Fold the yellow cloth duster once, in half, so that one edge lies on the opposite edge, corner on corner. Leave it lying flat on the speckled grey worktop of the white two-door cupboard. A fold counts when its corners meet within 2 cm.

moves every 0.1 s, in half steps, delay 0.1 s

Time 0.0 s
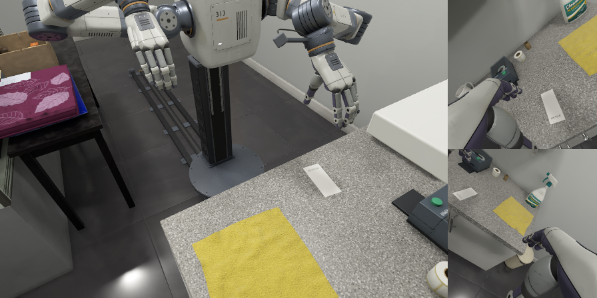C543 R462576401500600500547500412096t515488623i521606624m504606625r487607622l472604602e375555449 L559600388500600500453500588096t515512623i521394624m504394625r487393622l472396602e598578470

hold
B504500498
B514500494
B528500489
B542500483
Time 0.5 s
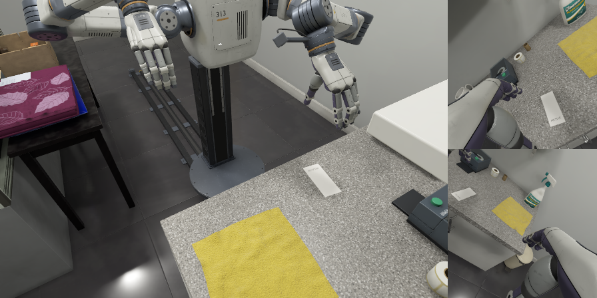C543 R461576400500600500546499411096t515488623i521606624m504606625r487607622l472604602e376555448 L559599385500600500454500589096t515512623i521394624m504394625r487393622l472396602e599578468

B554501479
B561502476
B565503474
B564504474
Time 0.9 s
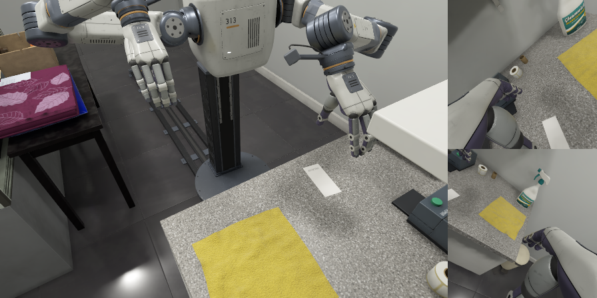C543 R465576381500600500541500409096t515488623i521606624m504606625r487607622l472604602e381555437 L561600361500600500459500591096t515512623i521394624m504394625r487393622l472396602e605578444

B559505476
B552505478
B542505482
B528504488
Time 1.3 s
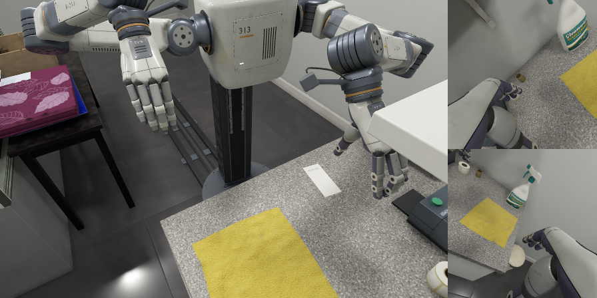C543 R468577363500600500535500406096t515488623i521606624m504606625r487607622l472604602e388555423 L562600336500600500465500594096t515512623i521394624m504394625r487393622l472396602e612578415

B514502494
hold
hold
hold
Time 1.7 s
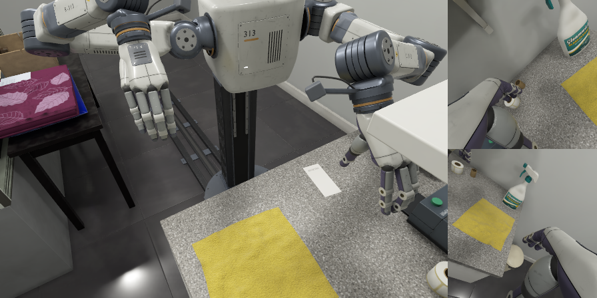C543 R468577359500600500533500406096t515488623i521606624m504606625r487607622l472604602e390555419 L562600330500600500467500594096t515512623i521394624m504394625r487393622l472396602e614578406

hold
hold
hold
hold
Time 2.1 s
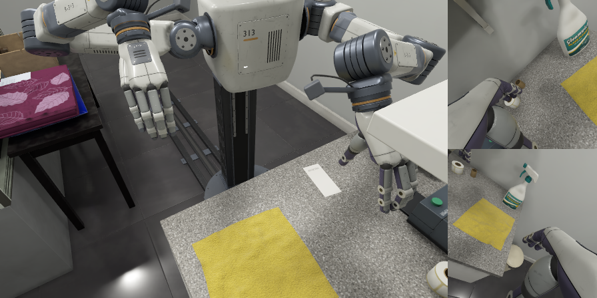C543 R468577359500600500533500406096t515488623i521606624m504606625r487607622l472604602e390555420 L562600330500600500467500594096t515512623i521394624m504394625r487393622l472396602e614578406

R503512492500498500500t500502501i500498501m500498500r500498500l500498501 L490504505t500498501i500502501m500502500r500502500l500502501
R508526476500496500500t500512501i500488501m500488500r500488500l500491505 L479512509500502500500t500489501i500512501m500512500r500512500l500509505
R515542463500494500500t500511501m500488500r500488500l500492504 L467522510500504500500t500489501m500512500r500512500l500508504
R517548455500492500500t500513500i500488500m500488500r500489500l501493503 L463526514500504500500t500487500i500512500m500512500r500512500l501507503
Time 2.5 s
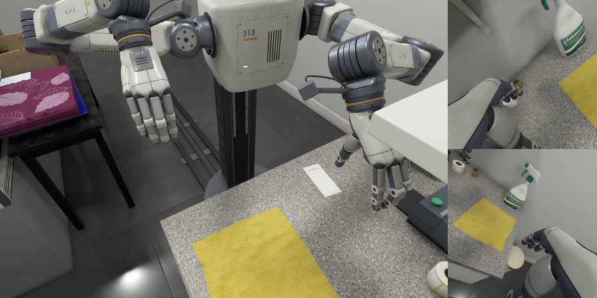C543 R469580357500600500535500406088t515495624i521597626m504599625r488599622l472599605e390555419 L560601332500600500468500595088t515505624i521403626m504401625r487401622l472401605e613579406

R519556449498490500500t500511500i500489500m500488500r500488500l501489503 L455530517500504500500t500488500i500511500m500512500r500512500l501511503
R520560443498490500500t500513500i500488500m500488500r500488500l500487502 L451532519500504500500t500487500i500512500m500512500r500512500l500513502
R522564441498490500500t500514500i500489500m500488500r500488500l499489500 L449534519500504500500t500486500i500511500m500512500r500512500l499511500
R522566441498490498500t500512500i500489500m500488500r500488500 L451534519500504500500t500488500i500511500m500512500r500512500
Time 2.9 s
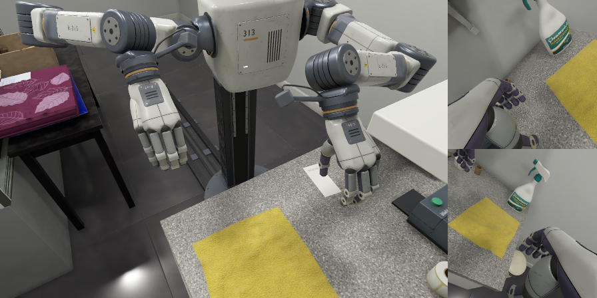C543 R473591346500600500541500409058t515510624i521583626m504584625r488584622l473582611e393549415 L551607335500600500470500596058t515490624i521417626m504416625r488416622l473418611e610582405

R522568443498488498500t500510500i500488500m500488500r500488500l500492499 L451536519498506500500t500490500i500512500m500512500r500512500l500508499
R520570447498488498500t500509500i500495500m500493500r500493500l500495500 L453538519t500491500i500505500m500507500r500505500l500505500
R517570449498490500500t500502500i500494500m500495500r500495500l500495500 L453538519500504500500t500498500i500506500m500505500r500505500l500505500
R517572451498490500500t500503500i500497500m500497500r500497500l500497500 L455538517500504500500t500497500i500503500m500503500r500503500l500503500
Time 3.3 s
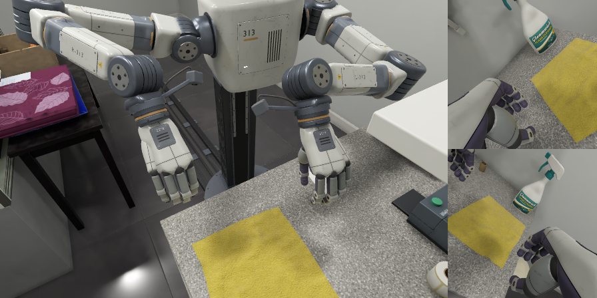C543 R477605335500600500548500412034t515523624i521572626m504571625r488572622l473574609e399543407 L541615339500600499473501596033t515477624i521428626m504429625r488428622l473426609e605587404

R517574455498490500500m500498500 L457542517500506500500m500501500r500503500e480516497
R515574461498490498500t501509498i500495499m500497499 L461544515t500491498i500505499m500503499
R512566467t500502500i500498500m500499500l500499500 L467540512500504500500t500498500i500502500m500501500l500501500
R508554472500496500500i500501500 L471532510t500501500i500499500
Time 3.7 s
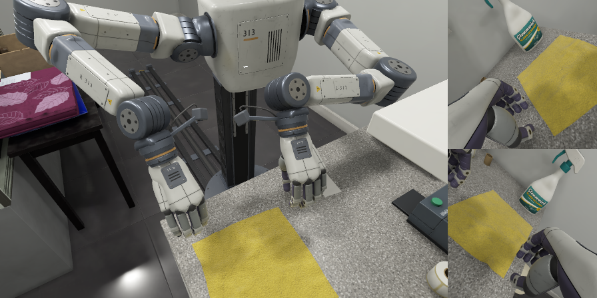C543 R481620326501600499554499416024t516528624i521566625m504568625r488569622l473571609e407541397 L532623342500600499476501597024t515472624i521434625m504432625r488431622l473429609e601590403

R507538480 L482524507t500503501
R505526486 L488518505
R502514494t500499500 L494508504
hold
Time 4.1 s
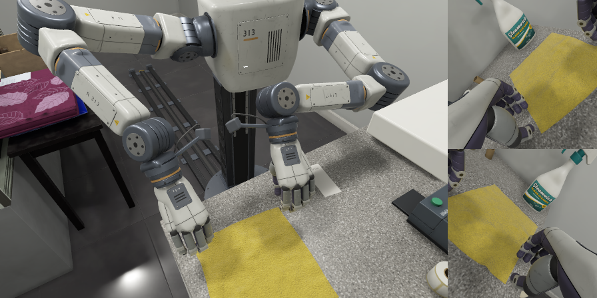C543 R482628322500600499555499416027t515526624i521568625m504568625r488569622l472571609e411542391 L529628343500600499477501597028t515475624i521432625m504432625r488431622l472429609e598593403

hold
L500500500
hold
R500506500 L500506500
R500516500 L500516500
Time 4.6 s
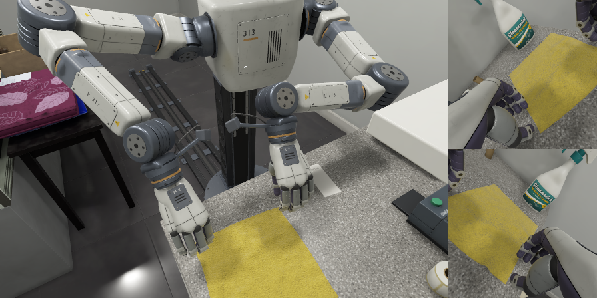C543 R482628323500600499555499416028t515525624i521569625m504568625r488569622l472571609e412542390 L528628344500600499477501597028t515475625i521431625m504432625r488431622l472429609e598594403

R498530500 L498530500
R498540500 L498540500
R498544500 L498544500
R498542500 L500542500
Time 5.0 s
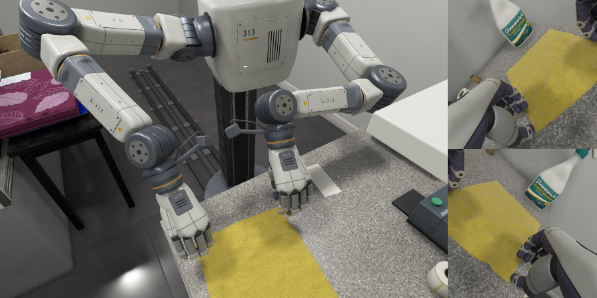C543 R482633323500600499555499416028t515525624i521569625m504568625r488569622l472571609e412544389 L528633344500600499477501597028t515475625i521431625m504432625r488431622l472429609e598596403

R498534500 L500534500
R500524500 L500526500
R500514500 L500514500e502500500
hold
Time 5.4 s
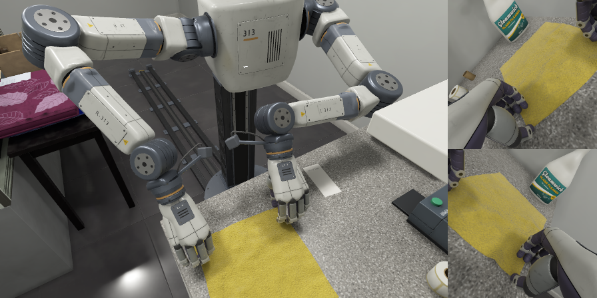C543 R481640323500600499555499416028t515525624i521569625m504568625r488569622l472571609e413547386 L528640343500600499477501597028t515475625i521431625m504432625r488431622l472429609e597600405

hold
hold
Rt500505500i500495500m500495500r500495500l500495500 Lt500495500i500505500m500505500r500505500l500505500
hold
Rt500505500i500495500m500495500r500495500l500495500 Lt500494500i500505500m500505500r500505500l500505500
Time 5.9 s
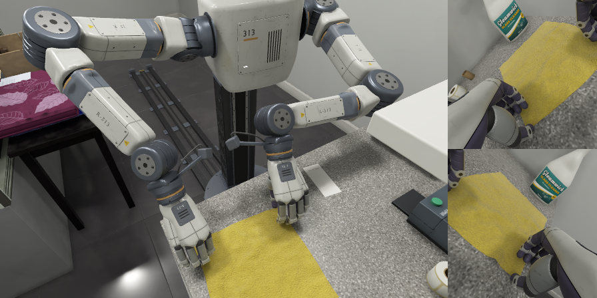C543 R481640323500600499555499416027t515526624i521568625m504567625r488568622l472570609e413548386 L528640344500600499477501597026t515474625i521432625m504433625r488432622l472430609e598600404

Rt500505500i500495500m500495500r500494500l500495500 Lt500495500i500505500m500505500r500505500l500505500
Rt500505500i500495500m500495500l500495500 Lt500494500i500505500m500505500r500505500l500505500
Rt500505500i500494500m500495500r500494500l500495500 Lt500494500i500506500m500505500r500505500l500505500
Rt500506500i500495500m500496500l500496500 Lt500493499i500505500m500504500r500505500l500504500
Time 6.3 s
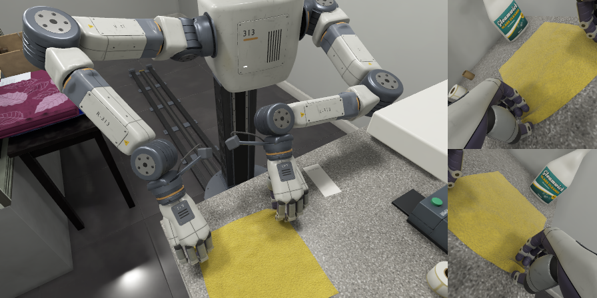C543 R481640323500600499555499416014t515531625i521561626m504560625r488560622l472563609e413548386 L528640344500600499477501597015t515469625i521439626m504440625r488439622l472437609e598600404

Rt500503500i500499500m500499500r500495500l500495500 Lt501488496i500506498m500503499r500507500l500506500
Rt501513496i500494498m500497499r500494500l500493500 Lt502479492i499510496m500506497r500507500l500507500
Rt502521492i499489496m500494498r500494500 Lt502481493i499510496
Lt501486495i499508497
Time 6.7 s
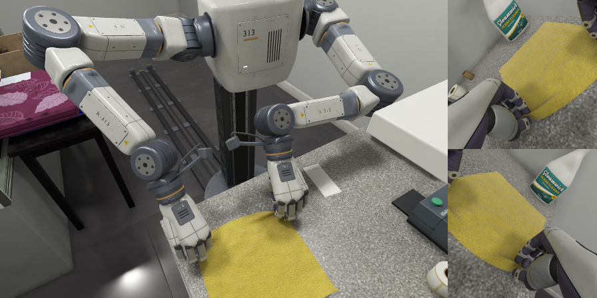C543 R481640323500600499555499416005t515536624i521556625m504556625r487554622l472556609e413548386 L528641344500600499477501597000t516459623i521446624m504445624r487446622l472444609e598600404

Rt501511496i499493498m500497499 Lt501487495i500507497m500502499
R500500500t501508497i500494498m500499499l501499500 L500500500t501490496i500507498m500502500
R500490498t501507498i500495499m500499500r500499500 L500490498t501492497i500506498m500501500
R502478498t501504499i500496499l500499500 L500478496t501493498i500505499
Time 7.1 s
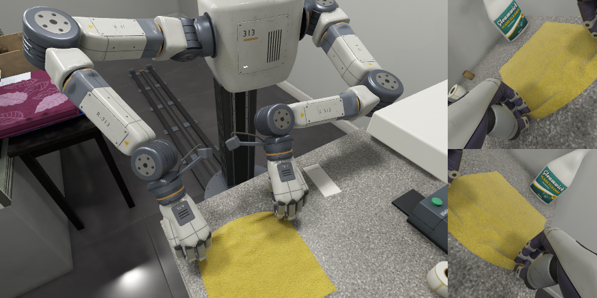C543 R481640323500600499555499416000t515541623i521554625m504553624r488550622l472553609e413548386 L528640344500600499477501597000t515458623i521445625m504446624r488449622l472447609e598600404

R502462496t500503499i500497499m500500501 L500462496t501494499r500501500
R504452496t500502500r500499500l500499500 L500452496t501496499i500504499m500501500
R504450496t500501500i500498499l500499500 L500452496t500497499l500501500
R502460498t500500501 L500460496t500499499i500503499r500501500
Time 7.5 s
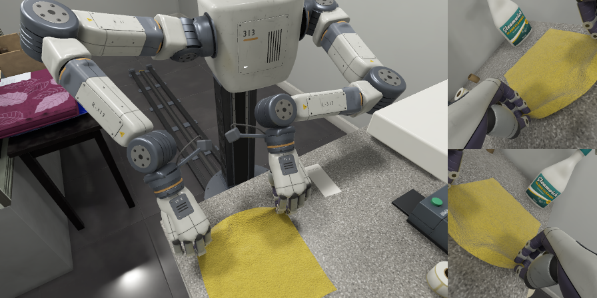C543 R482633322500600499555499416000t515540623i521554625m504554625r488549622l472552609e413544388 L528633343500600499477501597000t516459623i521445625m504446625r488450622l472447609e598597403

R500478498l500499500 L500476496
R500492498i500499500 Lt500500501i500502499m500500501
Ri500499500r500499500l500499500 Li499501500
Ri500498500m500499500 Lt500501500
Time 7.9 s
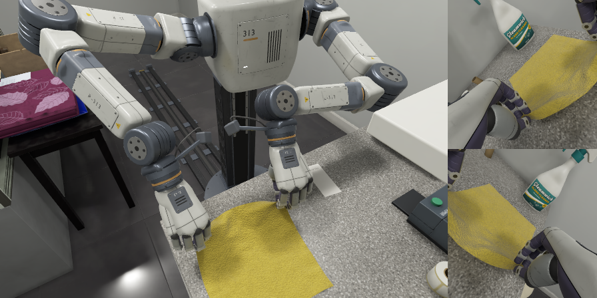C543 R482629322500600499555499416000t515539624i521554625m504553625r488549622l472551609e413542390 L528629342500600499477501597000t515460624i521446625m504446625r488450622l472448609e597594403

Rr500498500l500499500 Lt500499500r500501500l500502500
Li500502500m500501500
R500498500m500499500 L500498502t500499500
R500480502 L500480504r500501500
R498456506 L498456506m500501499
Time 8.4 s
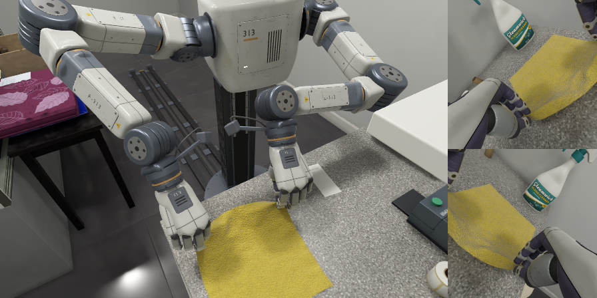C543 R482629322500600499555499416000t515539625i521553626m504553625r487547622l472549609e413542390 L528629342500600499477501597000t515461625i521446626m504446626r488451622l472450609e597594403

R495426512 L495424510r500501500e497458490
R493406516 L493406516e499438488
R493392518 L493392518e501414488
R493388520 L491390519e501392490
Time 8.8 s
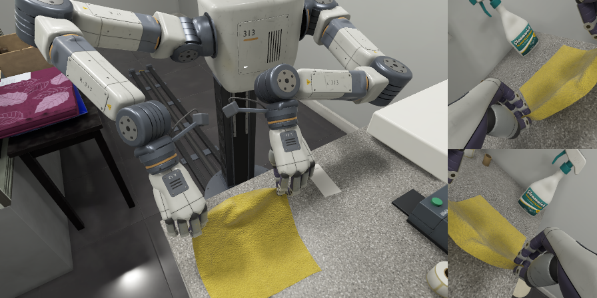C543 R481616323500600499555499416000t515539625i521553625m504552625r488547622l472549609e409539395 L528616344500600499477501597000t515461625i521446626m504447625r488452622l472450609e597587401

R493390520 L491390519e502374498
R493398520500500500500 L491396519e503372508
R495412514 L495412512e495402510
R498430506 L498430504e495438510
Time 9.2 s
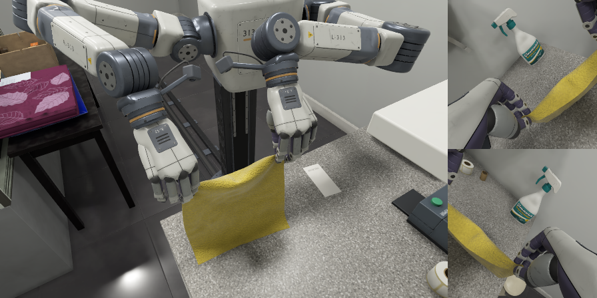C543 R480594327501600499555499416000t515539625i521553625m504552625r488547622l472549609e405536403 L526594348500600499477501597000t515461625i521446626m504447625r488452622l472450609e597563400

R505462486 L505464488
R512496469 L514494471
R521530451 L521530453
R526554442 L526554442
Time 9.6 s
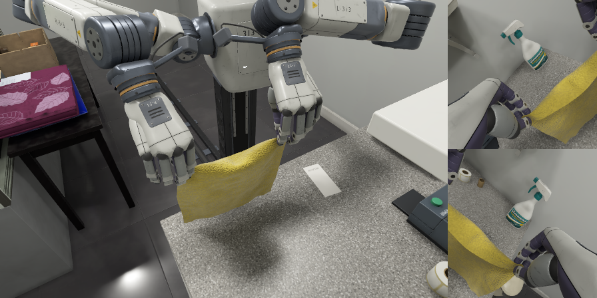C543 R480585326501600499555499416000t515539625i521553625m504552625r488547622l472549609e407533403 L526585347500600499477501597000t515461625i521446626m504447625r488452622l472450609e596555401

R529572434 L529572434
R529578430 L531578428
R529580428 L531580426
R531580426 L531580426
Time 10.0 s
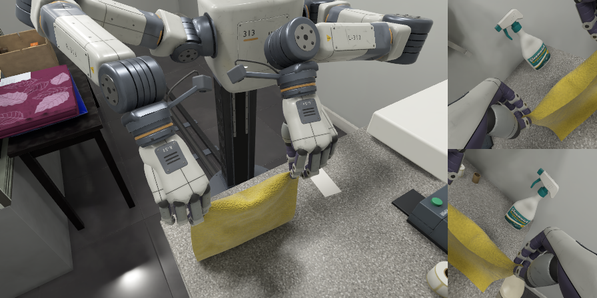C543 R486597313500600499555499416000t515539625i521553625m504552625r488547622l472549609e416532392 L532597334500600499477501597000t515461625i521446626m504447625r488452622l472450609e597563400

R529576434 L528576436e492536495
R524570443 L524570445e492534497
R514560467 L514560467e494526498
R503550492 L502550494
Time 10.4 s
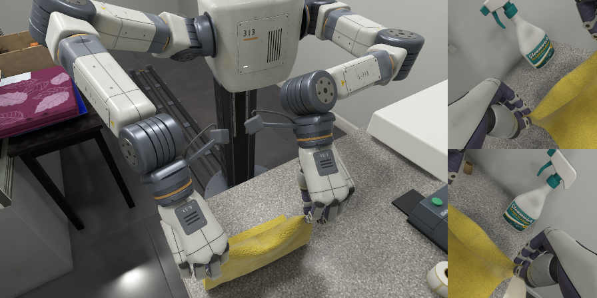C543 R492613300500600500555499416000t515539625i521553625m504552625r488547622l472549609e428537380 L538613320500600499477501597000t515461625i521446626m504447625r488452622l472450609e595571399

R488538523 L488538525
R479530549 L479530549
R476522559 L476522557
R478516555 L478516553
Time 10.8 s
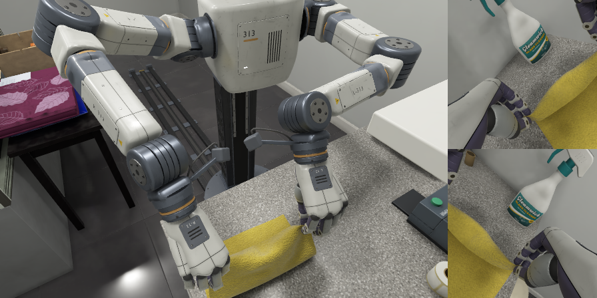C543 R490622302501600499555499416000t515539625i521553625m504552625r488547622l472549609e427539379 L536622323500600499477501597000t515461625i521446626m504447625r488452622l472450609e597576400

R486510533 L486510533
hold
hold
R500500500
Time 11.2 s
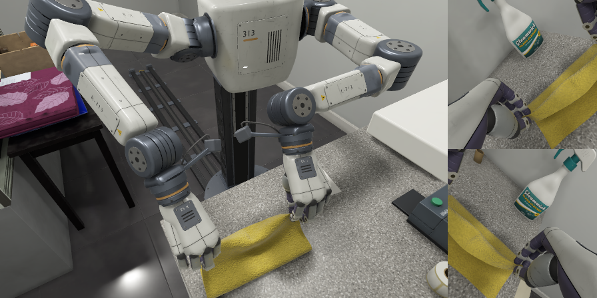C543 R487624310501600499555498416000t515539625i521553625m504552625r488547622l472549609e423537383 L533624331500600499477502597000t515461625i521446626m504447625r488452622l472450609e598578400

hold
L500498502
hold
L500500500
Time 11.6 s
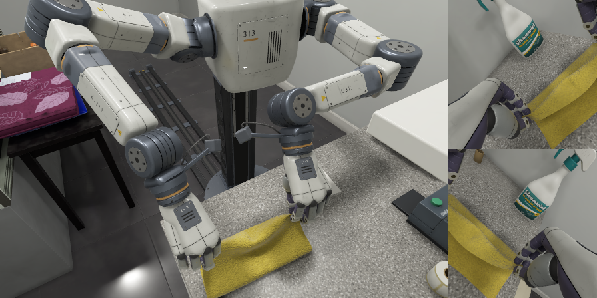C543 R487624310501600499555499416000t515539625i521553625m504552625r488547622l472549609e423537383 L533624331500600499477501597000t515461625i521446626m504447625r488452622l472450609e598578400

hold
hold
R495508510 L495508510
R491518519 L493518520
R484532529 L488532529
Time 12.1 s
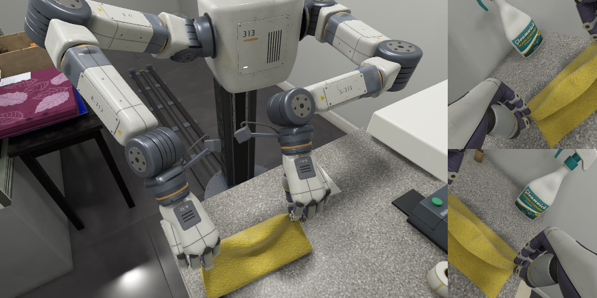C543 R487625311501600499555499416000t515539625i521553625m504552625r488547622l472549609e423537383 L533625332500600499477501597000t515461625i521446626m504447625r488452622l472450609e598578400

R484540531 L486540533
R486546527 L488546529e500522502
R491546519 L493546518e500518502
R495540512 L495538510
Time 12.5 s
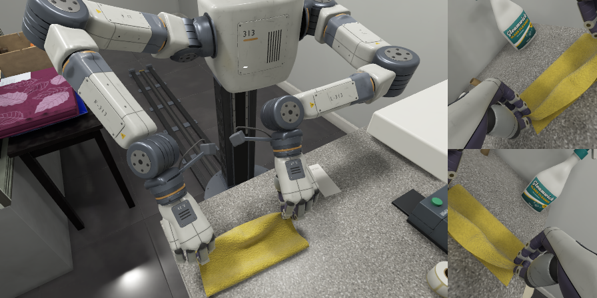C543 R484633317501600499555499416000t515539625i521553625m504552625r488547622l472549609e421538385 L530633338500600499477501597000t515461625i521446626m504447625r488452622l472450609e599582401

R497530508e501512492 L496528506
R500512502 L498514504
hold
hold
